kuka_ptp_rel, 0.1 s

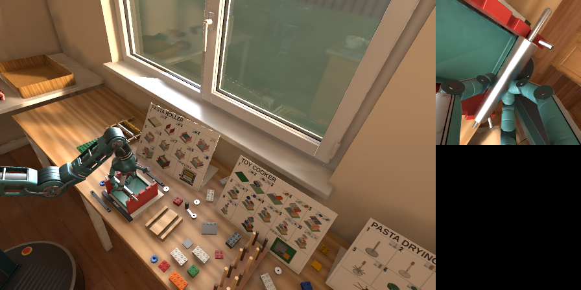R joints -36 54 72 5 -112 161, 492 282 113, -22 -36 -91, -50 -76 42, 11, tips 0 -30 153, 5 3 150, -5 3 151. Torso joints 476. Base. Camera 896 -308 918, -3 77 -64, 99 12 10

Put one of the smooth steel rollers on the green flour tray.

PTP_REL {A1 0.00, A2 -0.14, A3 -0.20, A4 -0.01, A5 0.33, A6 -0.03}
GRIP(28.2)
